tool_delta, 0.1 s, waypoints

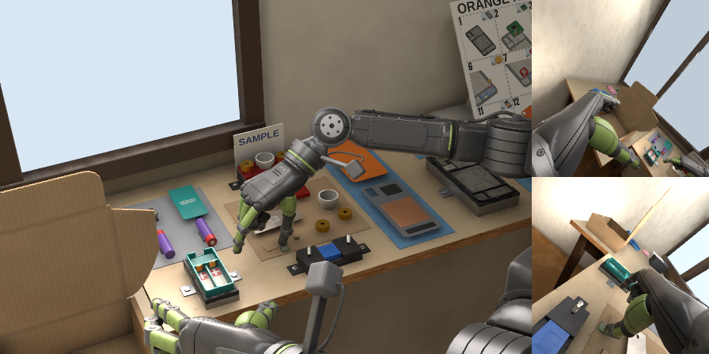R -45 873 1113, -22 96 -15, -81 -27 -51, 51, tips 14 2 125, 15 92 125, 7 43 74, -10 40 66, -22 39 59. L -81 611 666, -12 38 92, 99 9 9, 96, tips 15 12 123, 21 -106 124, 4 -106 125, -13 -107 122, -28 -104 102. Base. Camera 900, -2 56 83, 100 4 0

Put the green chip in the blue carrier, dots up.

R502500500500500499500t503500501i500500500m500500500r500500500l500500500 L500501500500500500500 B500500500
